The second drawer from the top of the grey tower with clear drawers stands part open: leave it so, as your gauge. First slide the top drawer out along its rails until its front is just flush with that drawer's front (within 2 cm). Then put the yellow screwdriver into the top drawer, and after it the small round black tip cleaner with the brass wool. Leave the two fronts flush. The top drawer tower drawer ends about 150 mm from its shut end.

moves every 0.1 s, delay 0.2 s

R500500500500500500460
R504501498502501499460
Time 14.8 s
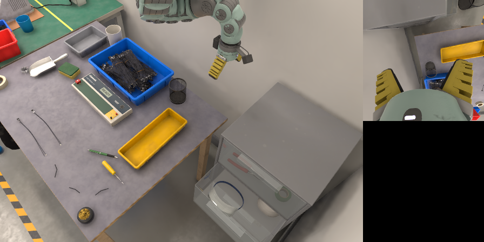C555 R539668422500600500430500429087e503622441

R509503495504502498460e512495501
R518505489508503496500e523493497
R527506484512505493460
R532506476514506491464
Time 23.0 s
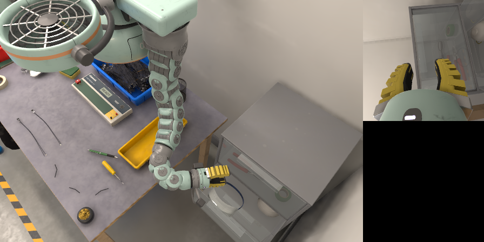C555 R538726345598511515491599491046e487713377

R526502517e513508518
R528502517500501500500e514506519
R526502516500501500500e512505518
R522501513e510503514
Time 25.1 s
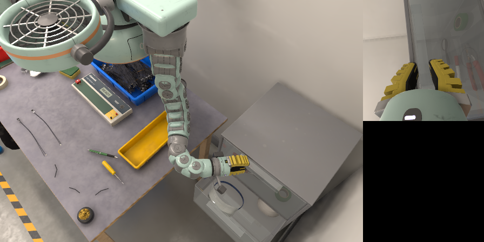C555 R557727357598510515491599491022e497717389

R485501484500500500493
R478501477499501501500
R473501472
R473501472499501501500
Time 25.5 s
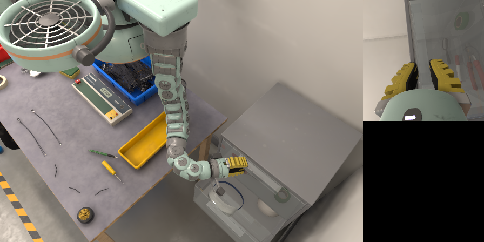C555 R554727354598509516492599492022e496717387

R474502473
R474502473
R473502472
R474502473
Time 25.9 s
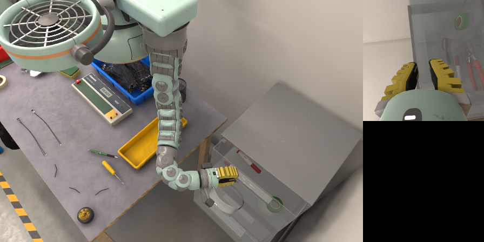C555 R544727344598510515492599492022e488715377

R475502474
R476502476
R480502480
R485502485
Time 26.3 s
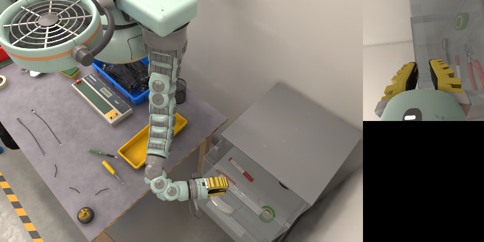C555 R535727335598509515492599492022e480710367

R492502492
hold
hold
R500500500500500500500
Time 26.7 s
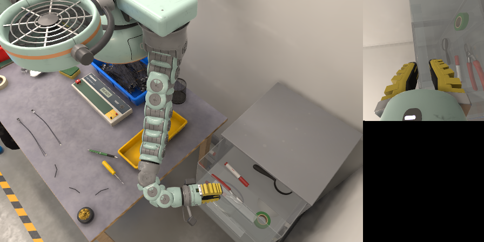C555 R530727330598510515491599492022e475706360

hold
R500500500500500500504
hold
R500500500500500500521
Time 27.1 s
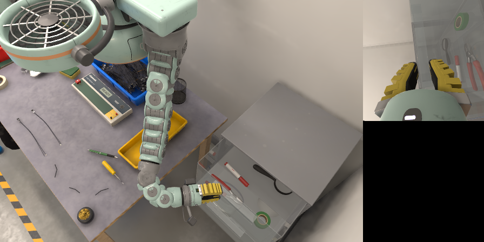C555 R530727330598510515492599492022e475706360

hold
hold
hold
R499500500
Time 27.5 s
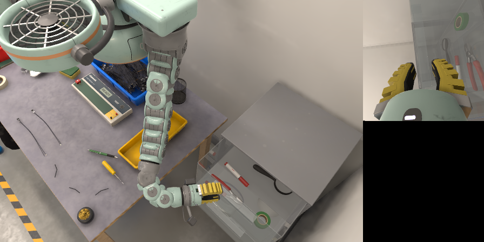C555 R530727330598510515492599492038e475706360

R492500497499500501500
R483500493
R471501488497502502500
R463502485494503504497
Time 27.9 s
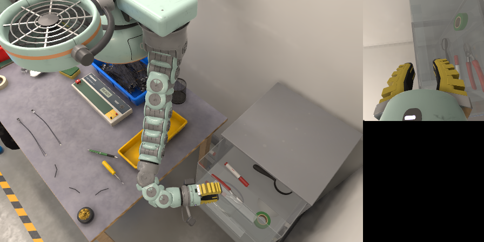C555 R528727330598510515491599491039e474705360

R459505486490505507500
R458508487486507509500
R457509491485507511500
R456508493484507512500
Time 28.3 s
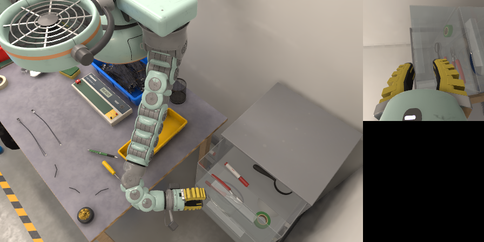C555 R514728324598518508484597482038e465700356

R455505495484506513500
R455503498485505513500
R454501502486504514500
R454499504486503514500
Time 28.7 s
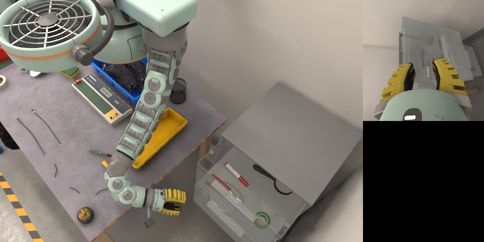C555 R496730322593535493465586463038e457701362

R453498508486503515500
R453497511487502515500
R453496515488501517500
R453495517489500517500
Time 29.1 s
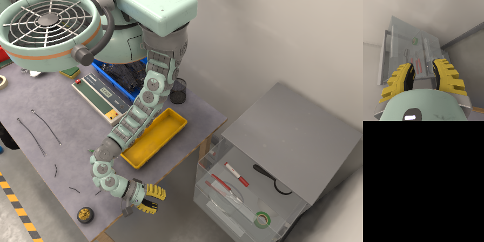C555 R477730324584551480447569450038e449700371

R454496521490499518500e480487528
R454496525491499518500e480482532
R456496528493498519500e482480533
R457497532494497519500e484482535
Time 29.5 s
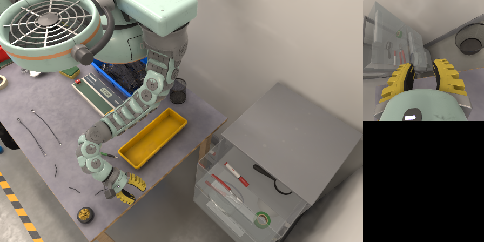C555 R458728332569566472433545441038e441696382

R460498535495495520500e488484535
R462500538497495519500
R466504540499494519500
R469506540500494518500
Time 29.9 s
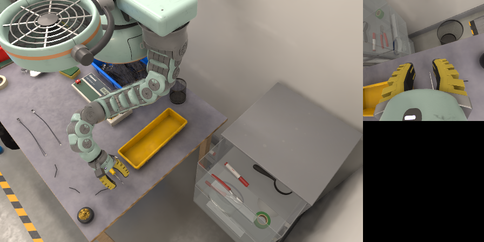C555 R441727345550580469427521435038e434689396

R476507534501495514500e500499527
R484507526501496510500e502501518
R492504513e501501510
R497502505501499502500
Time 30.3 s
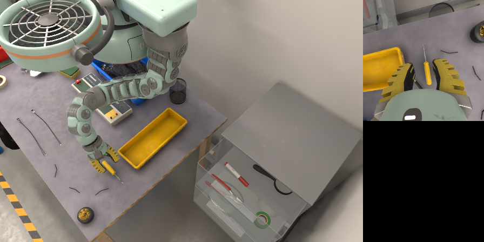C555 R430729360533590472429505430038e433686409

hold
hold
R500500500
R500502500
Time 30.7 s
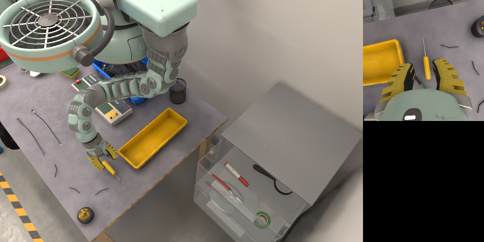C555 R428730362531591473430503429038e433686411

R499508500499501500500
R498516499
R498524500498501500500
R498528500498501501500
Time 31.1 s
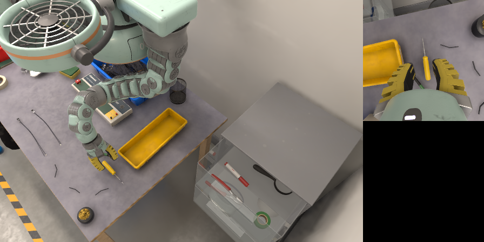C555 R428732362531591472429502429038e433686411

R498528500
R499525500
R500519500
R500513500
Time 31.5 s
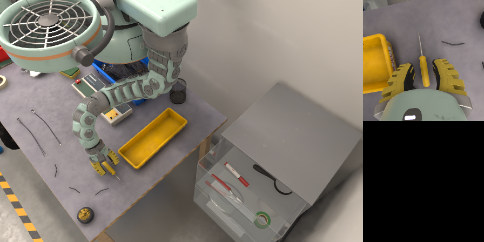C555 R427742362530591470429501430038e436692411

R499506500
R499502500
hold
R500500500500500500472
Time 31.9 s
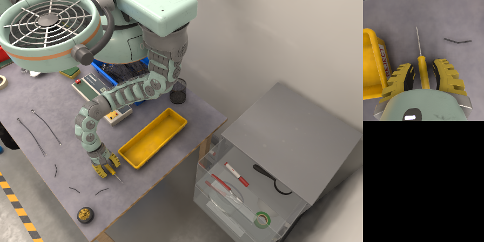C555 R427747362530591470429500430038e437695410

hold
hold
hold
hold
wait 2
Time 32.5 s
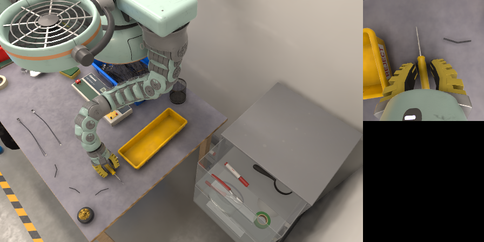C555 R427747362530591470429500430025e437695410

hold
R500497500
R499489499500500500496
R498482499
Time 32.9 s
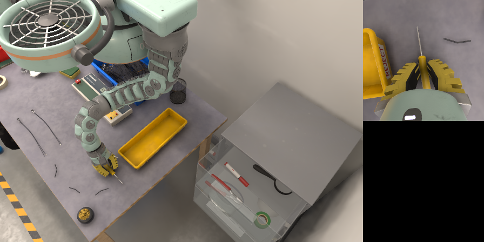C555 R427747362530591470429500430015e437695410

R497478498
R498481498
hold
hold
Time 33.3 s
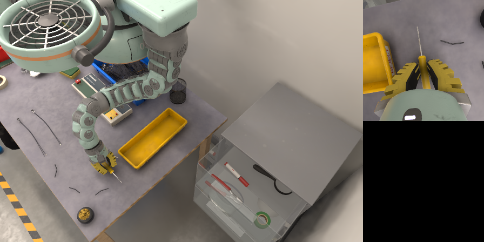C555 R426741362529591470428500430014e435692410

hold
R500500500
hold
hold
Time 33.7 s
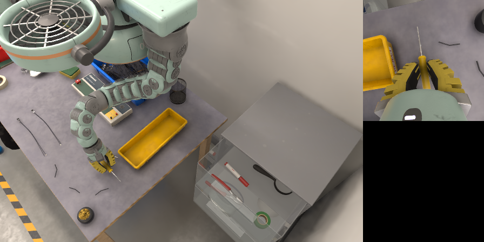C555 R426738362530591470429500430014e435691410

R504496493
R510492484501499499500
R519487472502497499500
R525483464502495500500
R532481460502494500500
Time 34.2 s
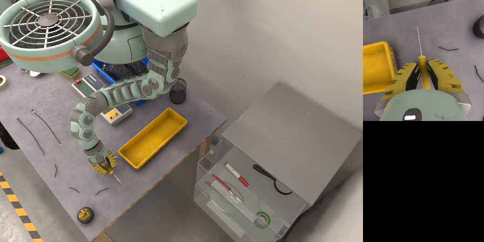C555 R429736358531591471429502429014e435690408

R537481461503494500500e508488462
R542482463503495500500e511488464
R544482466502495500500e513490466
R547483469501495500500e517494466
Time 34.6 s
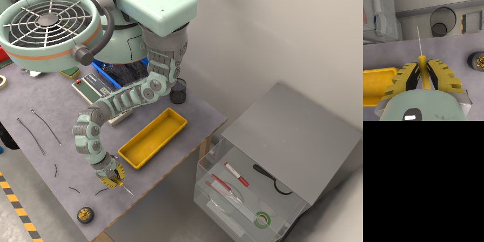C555 R442729342533592477435504424014e436687395

R549484472501495501500e519492468
R552485475501495501500e522492469
R553486479501494500500e524493470
R554487482500494500500e524492474
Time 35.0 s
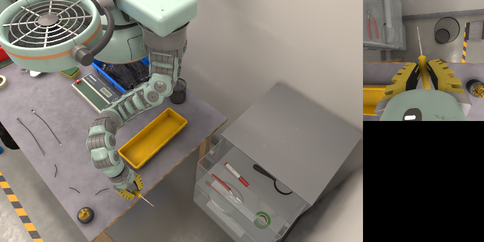C555 R461722330533592481440505420014e443684381

R555488485499495500500e527493477
R557489489499495500500e528494479
R557489492499495499500e531495480
R557490496499495499500
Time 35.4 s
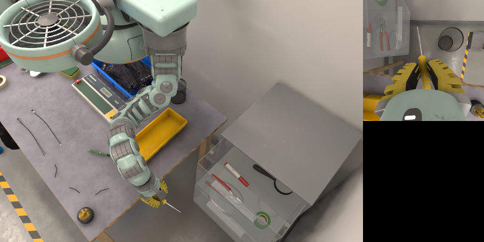C555 R483717323534593484446505416014e453681370

R557490499499495499500
R558491502499495499500e533496486
R559491504499495499500e534494488
R558492508499495499500
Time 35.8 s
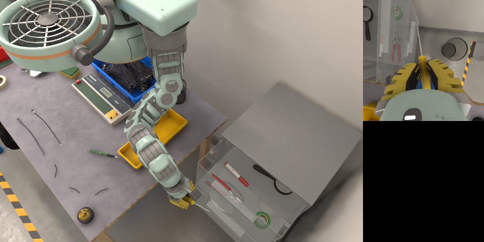C555 R506713321536592485453505412014e466679362

R557493511498495498500
R557494514498495497500e537500496
R556495517499495497500e534496498
R555495519499495497500e535497500
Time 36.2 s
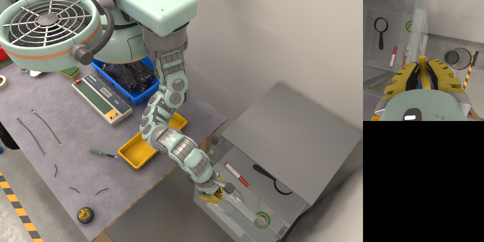C555 R530710324539591486459504409014e480678358

R554496521498495497500e537501503
R551503521499495497500e536507506
R544512520500495497500e531512509
R529528515501495498500e521517510
